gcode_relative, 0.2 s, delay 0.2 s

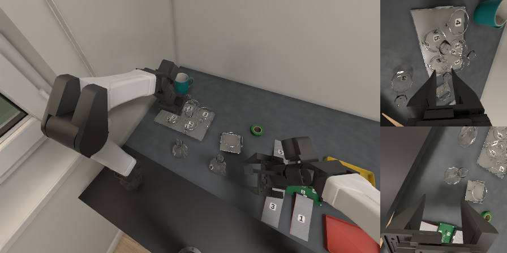R 259 -41 925, 4 43 -90, 91 35 21, 75. L 393 340 922, 40 -14 -91, 92 6 39, 32. Camera 15 34 1493, 47 26 -84, 49 -87 0

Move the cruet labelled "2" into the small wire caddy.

T2 G91 G1 X3.4 Y-0.9 Z0.7 A0.9 B-0.7 C-2.4 S32.4
